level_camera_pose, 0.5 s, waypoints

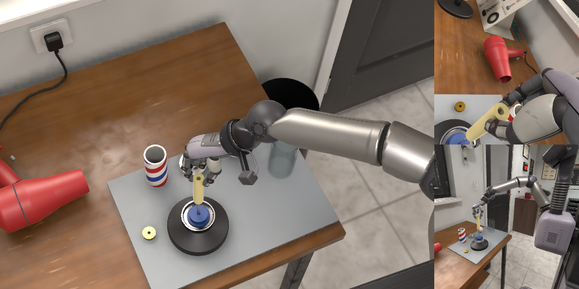R 2 1132 559, -9 97 -24, -95 -1 31, 7, tips 13 25 104, 13 52 105, 6 37 53, -9 36 47. Base. Camera 1367, 3 87 49, 100 -3 0
R500783390491597476405499531007t500500500i500500500m500500500r500500500 B500500500

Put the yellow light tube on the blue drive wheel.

R500799390491597476405499531000t500503499i500497499m500499501 B501499500
